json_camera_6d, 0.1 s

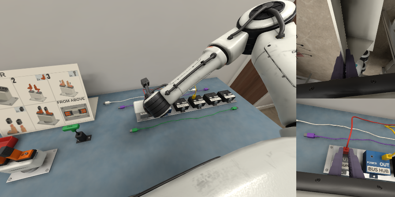R -13 37 540, -15 8 99, 97 -17 16, 15. L -561 610 138, 53 61 58, -37 -45 81, 3. Base. Head -20 46. Camera 1333, 0 -70 -72
{"right": {"position": [-0.013, 0.037, 0.540], "rotation": [-0.179, -0.983, 0.049, 0.972, -0.169, 0.162], "gripper": 0.015}, "left": {"position": [-0.561, 0.610, 0.138], "rotation": [-0.760, 0.650, 0.010, -0.374, -0.449, 0.811], "gripper": 0.003}, "base": [0.000, 0.000, 0.000], "head": [-0.351, 0.800]}

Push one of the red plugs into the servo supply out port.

{"right": {"position": [-0.012, 0.043, 0.544], "rotation": [-0.182, -0.982, 0.060, 0.972, -0.170, 0.164], "gripper": 0.000}, "left": {"position": [-0.561, 0.609, 0.138], "rotation": [-0.760, 0.650, 0.009, -0.374, -0.448, 0.812], "gripper": 0.000}, "base": [0.000, 0.000, 0.000], "head": [-0.349, 0.799]}
